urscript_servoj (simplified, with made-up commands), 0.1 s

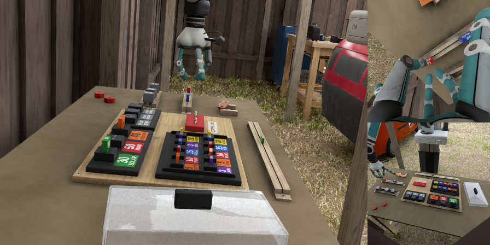R joints 34 51 89 1 41 -32, 548 -329 939, 0 1 -100, 100 -5 0, 26, tips 0 -21 147, 112 -36 130, 12 18 147, -12 17 146, -113 -36 129. Torso joints 814. Base. Camera 592 1028 1153, -3 -96 -26, -100 0 8
servoj([0.5968, 0.8825, 1.5550, 0.0103, 0.7094, -0.5595])
rq_move(212)
set_thumb([0.000, -0.021, 0.147])
set_index([0.112, -0.036, 0.130])
set_middle([0.012, 0.018, 0.147])
set_ring([-0.012, 0.017, 0.146])
set_little([-0.113, -0.036, 0.129])
set_torso([0.814])
set_base([0.000, 0.000, 0.0000])

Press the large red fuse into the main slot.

servoj([0.5986, 0.9100, 1.5446, 0.0044, 0.6879, -0.5571])
set_thumb([0.000, -0.021, 0.146])
set_index([0.113, -0.036, 0.129])
set_middle([0.013, 0.018, 0.147])
set_ring([-0.012, 0.017, 0.147])
set_little([-0.112, -0.036, 0.130])
set_base([0.000, 0.000, -0.0001])
